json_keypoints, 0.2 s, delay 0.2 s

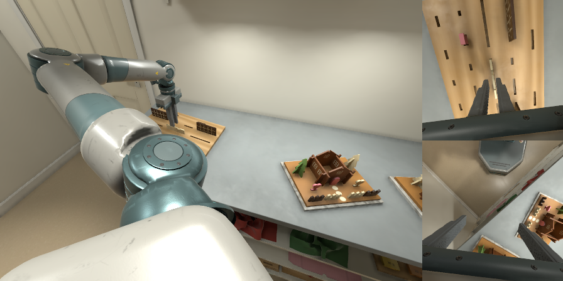R 601 -24 300, 0 0 -100, 0 100 0, 128. L 157 799 75, 1 0 -100, 74 67 0, 18. Base. Head 69 43. Camera 83 81 604, 26 68 -68, 93 -36 0
{"right": {"points": [601.0, -24.3, 420.0, 600.7, -98.4, 300.0, 600.9, 49.6, 299.9]}, "left": {"points": [156.4, 798.8, 195.5, 171.1, 811.3, 75.5, 143.2, 785.8, 75.4]}, "base": [0.0, 0.0, 0.000], "head": [1.205, 0.751]}

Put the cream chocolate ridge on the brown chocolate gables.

{"right": {"points": [600.6, -24.6, 420.1, 600.4, -98.6, 300.1, 600.6, 49.4, 300.1]}, "left": {"points": [158.1, 799.5, 185.6, 172.7, 812.2, 65.7, 144.9, 786.7, 65.5]}, "base": [0.1, -0.1, 0.000]}
